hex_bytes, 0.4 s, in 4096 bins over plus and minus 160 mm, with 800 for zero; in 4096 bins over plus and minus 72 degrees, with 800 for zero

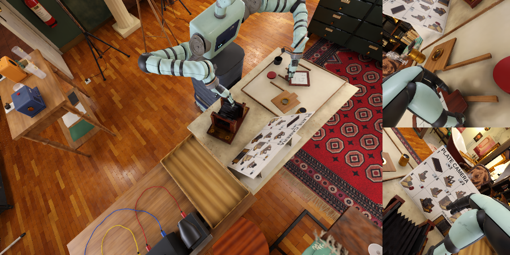R 17 745 474, 0 100 0, 77 0 -63, 81, tips 13 -10 103, 18 89 104, 3 90 105. L 451 997 770, 0 100 0, 17 0 99, 31, tips 13 -10 104, 13 -69 105, 5 -37 62. Base. Camera 1037, -18 89 41, 98 20 0

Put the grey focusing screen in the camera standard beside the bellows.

8008008008008008000008008008008008008008008008008007FF88A818801800998800800800800800800800800800800800800
